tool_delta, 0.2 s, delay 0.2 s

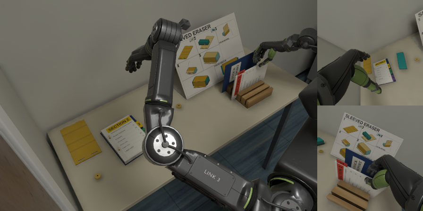R 402 773 990, -37 93 -4, -57 -19 80, 12, tips 15 33 124, 21 61 125, 4 60 125, -12 62 121, -27 63 109. L -73 569 704, 0 100 0, 74 0 -67, 96, tips 15 12 123, 21 -106 124, 4 -106 125, -13 -107 122, -28 -104 102. Base. Camera 1748, -5 72 69, 100 7 0

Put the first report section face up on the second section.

R492496521500500500501t500500500i500500500m500501499r500500500 L500500500 B500500500
